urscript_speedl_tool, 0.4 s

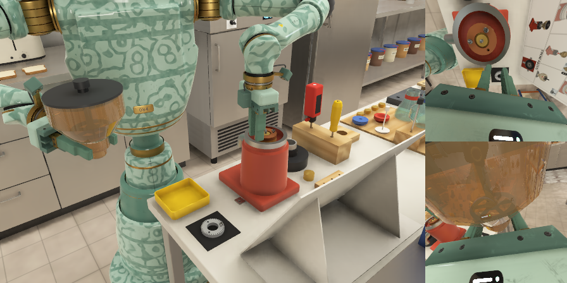R -220 294 529, 86 18 -48, -48 0 -88, 52. L 95 378 717, -1 100 -2, 35 -2 -94, 22. Base. Camera 1374, -2 49 87, 100 3 0

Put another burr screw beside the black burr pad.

speedl(in_tool([0.000, 0.000, 0.000, 0.00, 0.00, 0.00]), a=5) # right
rq_move(159) # right
speedl(in_tool([0.146, -0.080, -0.030, -0.01, 0.00, 0.91]), a=5) # left
rq_move(204) # left
set_base([0.000, 0.000, 0.000])
